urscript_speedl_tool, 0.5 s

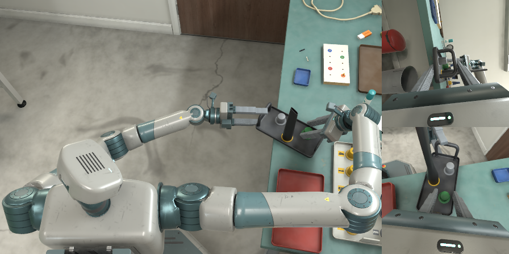R 329 1284 699, -48 82 31, 54 1 84, 49. L 171 1287 764, 100 4 -6, 4 -100 0, 71. Camera 2213, -7 87 49, 100 8 0

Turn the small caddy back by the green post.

speedl(in_tool([-0.001, 0.001, 0.004, 0.00, 0.00, 0.00]), a=5) # right
rq_move(169) # right
speedl(in_tool([0.000, 0.000, 0.000, 0.00, 0.00, 0.00]), a=5) # left
rq_move(133) # left
